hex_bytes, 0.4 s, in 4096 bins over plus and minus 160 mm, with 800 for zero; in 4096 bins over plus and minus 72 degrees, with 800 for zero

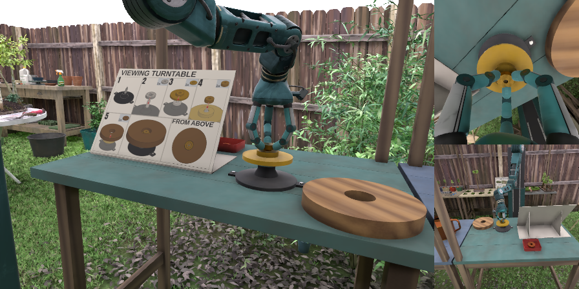R 127 146 678, -1 100 -4, -7 -4 -100, 24, tips 0 -21 151, 16 9 151, -18 10 151. Base. Camera 239, 1 22 98, 100 -3 0

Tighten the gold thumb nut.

7FE7FC7FC801805732CDA80074783B8BA87F84C73188885A800800800
